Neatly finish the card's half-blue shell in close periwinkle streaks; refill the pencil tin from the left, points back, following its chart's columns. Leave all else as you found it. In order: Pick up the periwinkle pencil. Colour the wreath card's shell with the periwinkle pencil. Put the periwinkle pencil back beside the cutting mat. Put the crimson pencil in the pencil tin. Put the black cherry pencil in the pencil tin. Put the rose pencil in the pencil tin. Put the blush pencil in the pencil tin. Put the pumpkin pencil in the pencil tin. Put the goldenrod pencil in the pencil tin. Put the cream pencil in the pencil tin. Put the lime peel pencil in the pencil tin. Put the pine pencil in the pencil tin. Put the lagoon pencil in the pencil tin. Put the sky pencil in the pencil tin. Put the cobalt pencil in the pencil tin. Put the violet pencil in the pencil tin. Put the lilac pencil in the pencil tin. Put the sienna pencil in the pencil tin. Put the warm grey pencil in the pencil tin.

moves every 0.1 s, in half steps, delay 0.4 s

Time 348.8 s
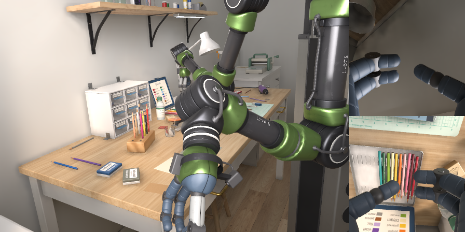C516 R511579629500600500464500407017t500482629i512517631m488517631e544558545 L495579342465591477527486405017t500517630i512484631m488483631e583567401

B490481443
B488478435
B488477432
L503498500 B489479434
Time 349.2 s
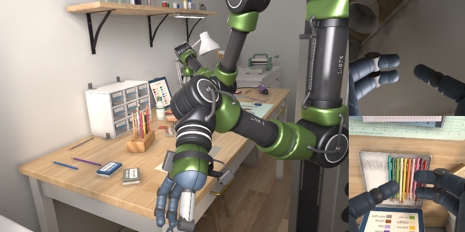C516 R523578637500600501458501409017t500482629i512517631m488517631e551558551 L489580352464591479521486403017t500517630i512484631m488483631e580567406

B490481442
B492486455
B495491472
B499496487
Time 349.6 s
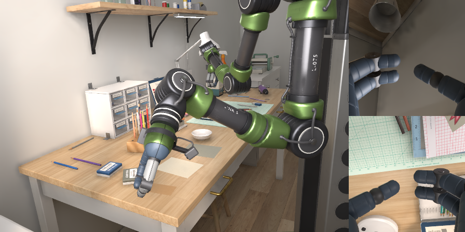C516 R563579658500600500441500419017t500482629i512517631m488517631e573558567 L474579385460591486502486401017t500517630i512484631m488483631e574567419

B503495487
B508489473
B511481455
B514475442
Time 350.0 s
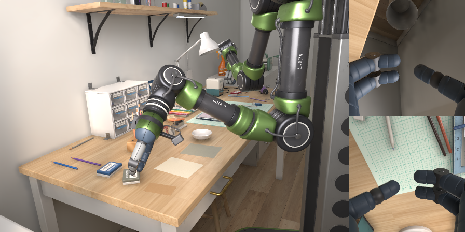C516 R584579664500600500434500425017t500482629i512517631m488517631e585558573 L470579401459591490493486401017t500517630i512484631m488483631e572567426

B516471434
B517470432
B515471435
B513476443
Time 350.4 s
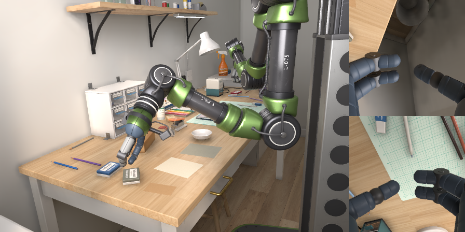C516 R602578672500600500426500433017t500482629i512517631m488517631e594558582 L458579423458591495481486403017t500517630i512484631m488483631e563567437

B510482456
B507489472
hold
hold
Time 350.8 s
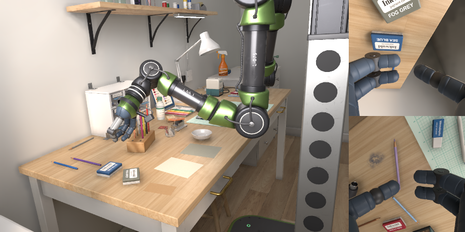C516 R636579682500600500415500448017t500482629i512517631m488517631e610558594 L448579465458591502463486408017t500517630i512484631m488483631e553567457

hold
hold
hold
hold
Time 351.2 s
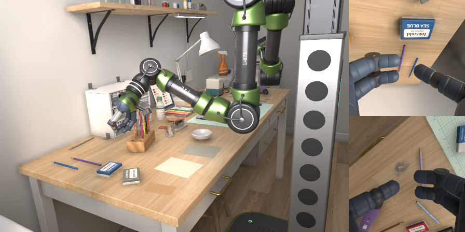C516 R644579683500600500412500452017t500482629i512517631m488517631e615558597 L446579475458591505459486410017t500517630i512484631m488483631e551567463

hold
hold
hold
R494496503500498500500
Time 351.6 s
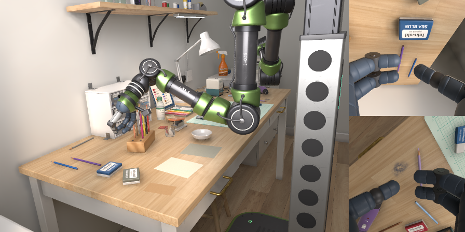C516 R644579683500600500412500452017t500482629i512517631m488517631e615558597 L446579475458591505459486410017t500517630i512484631m488483631e551567463

R487498515500496500500
R468510539500488500500
R450528561501480501500
R430552586500470503500
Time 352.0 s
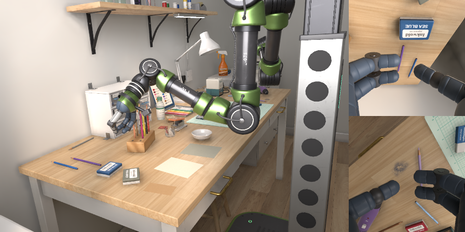C516 R644579683500600500412500452017t500482629i512517631m488517631e615558597 L446579475458591505459486410017t500517630i512484631m488483631e551567463

R415566603500460503500
R407574614501452501500
R401572616501448501500
R400566612503448500500
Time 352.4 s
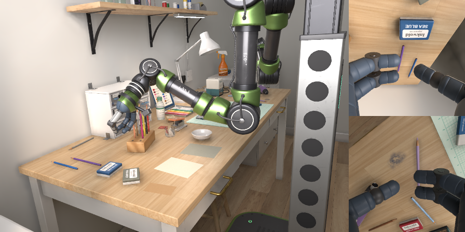C516 R637583692500600500417500444017t500482629i512517631m488517631e613556601 L446579475458591505459486410017t500517630i512484631m488483631e551567463

R404558602503452500500
R417548584504460499500
R432540565503470500500
R452532543503480500500
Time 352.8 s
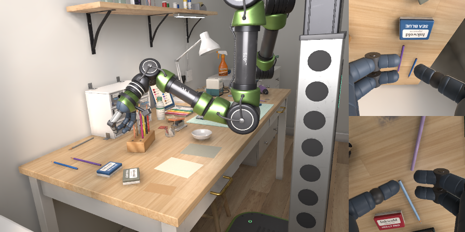C516 R621595711499600499436498423017t500482629i512517631m488517631e609549612 L446579475458591505459486410017t500517630i512484631m488483631e551567463

R473524523
R487514510
R496506501
hold
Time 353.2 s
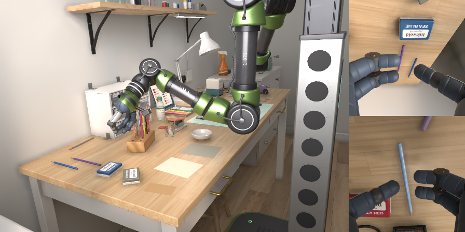C516 R609603723500600499452499412017t500482629i512517631m488517631e605541622 L446579475458591505459486410017t500517630i512484631m488483631e551567463

hold
hold
R497510500
R496520501500498500500
